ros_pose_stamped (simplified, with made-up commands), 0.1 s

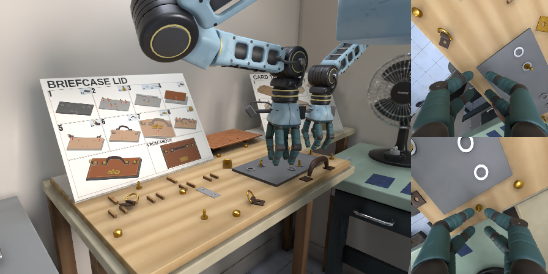R 283 -197 52, 0 0 -100, 87 -50 0, 16, tips 19 -16 131, 19 16 131, -19 16 131, -19 -16 131. L 223 99 94, 0 0 -100, 78 -62 0, 19, tips 19 18 131, 19 -18 131, -19 -17 131, -19 18 131. Base. Camera -135 660 314, 72 -64 -26, -67 -75 -1
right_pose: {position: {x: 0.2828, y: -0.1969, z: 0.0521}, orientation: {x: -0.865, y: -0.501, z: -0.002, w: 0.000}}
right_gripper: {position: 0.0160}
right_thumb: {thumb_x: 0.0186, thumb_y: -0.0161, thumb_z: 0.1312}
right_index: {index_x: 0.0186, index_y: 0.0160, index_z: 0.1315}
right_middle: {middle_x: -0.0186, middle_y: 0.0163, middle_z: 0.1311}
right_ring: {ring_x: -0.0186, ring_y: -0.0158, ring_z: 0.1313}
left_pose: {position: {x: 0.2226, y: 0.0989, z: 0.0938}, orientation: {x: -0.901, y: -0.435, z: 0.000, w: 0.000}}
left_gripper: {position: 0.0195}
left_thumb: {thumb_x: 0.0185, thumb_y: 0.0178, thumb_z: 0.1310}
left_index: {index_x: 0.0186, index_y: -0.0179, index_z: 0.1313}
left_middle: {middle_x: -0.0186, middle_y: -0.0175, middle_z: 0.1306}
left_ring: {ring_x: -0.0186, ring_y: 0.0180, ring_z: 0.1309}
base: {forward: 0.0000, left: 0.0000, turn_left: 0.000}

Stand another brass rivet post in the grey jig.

right_pose: {position: {x: 0.2810, y: -0.1968, z: 0.0402}, orientation: {x: -0.865, y: -0.501, z: -0.002, w: 0.000}}
right_gripper: {position: 0.0070}
right_thumb: {thumb_x: 0.0186, thumb_y: -0.0112, thumb_z: 0.1312}
right_index: {index_x: 0.0186, index_y: 0.0101, index_z: 0.1315}
right_middle: {middle_x: -0.0186, middle_y: 0.0114, middle_z: 0.1311}
right_ring: {ring_x: -0.0186, ring_y: -0.0108, ring_z: 0.1312}
left_gripper: {position: 0.0196}
left_thumb: {thumb_x: 0.0185, thumb_y: 0.0177, thumb_z: 0.1310}
left_index: {index_x: 0.0186, index_y: -0.0186, index_z: 0.1309}
left_ring: {ring_x: -0.0186, ring_y: 0.0176, ring_z: 0.1309}
